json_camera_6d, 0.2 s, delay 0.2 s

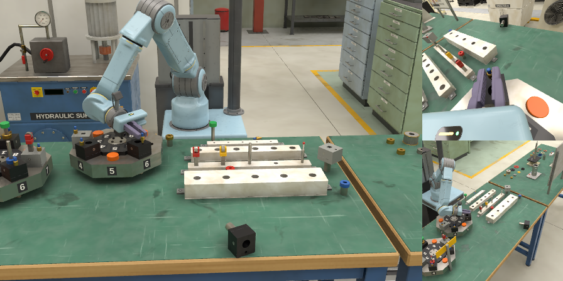R -208 -18 1343, 71 48 -52, -68 28 -67, 11. Base. Camera 655, 0 -92 -40
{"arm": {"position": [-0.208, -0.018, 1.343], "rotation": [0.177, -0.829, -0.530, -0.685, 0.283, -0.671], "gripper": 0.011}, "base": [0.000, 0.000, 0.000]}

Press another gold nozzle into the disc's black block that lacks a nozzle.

{"arm": {"position": [-0.208, -0.012, 1.346], "rotation": [0.164, -0.838, -0.520, -0.684, 0.283, -0.672], "gripper": 0.000}, "base": [0.000, 0.000, 0.000]}
